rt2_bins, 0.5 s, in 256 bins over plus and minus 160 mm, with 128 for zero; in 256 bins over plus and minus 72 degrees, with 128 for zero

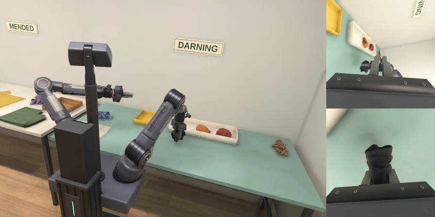R 500 -331 97, 14 2 -99, -56 -83 -9, 30. L 470 27 356, 63 -76 -18, -15 -34 93, 8. Base. Camera -791 -537 861, 89 23 -40, 28 -96 8

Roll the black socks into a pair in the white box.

0 176 129 153 134 117 104 197 128 128 128 128 128 128 235 128 128 128
